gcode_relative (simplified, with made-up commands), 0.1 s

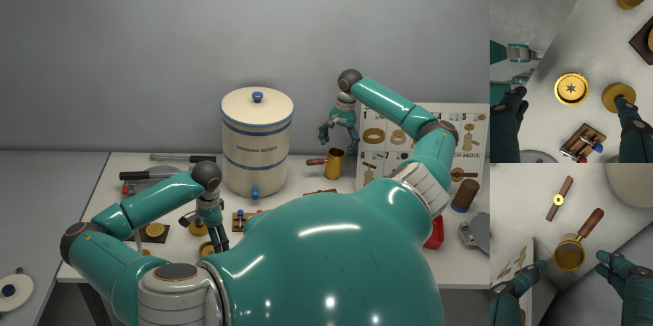R 469 -489 133, 0 0 -100, 95 32 0, 74, tips 0 -46 146, 12 45 147, -12 45 147. L 371 35 67, 1 0 -100, 100 4 1, 126, tips 0 75 145, 12 -74 147, -12 -73 147. Base. Camera -262 311 906, 66 -40 -64, -51 -86 1

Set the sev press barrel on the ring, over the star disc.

T1 G91 G1 X-0.8 Y0.2 Z-6.2 A0.0 B0.0 C0.0 S73.9
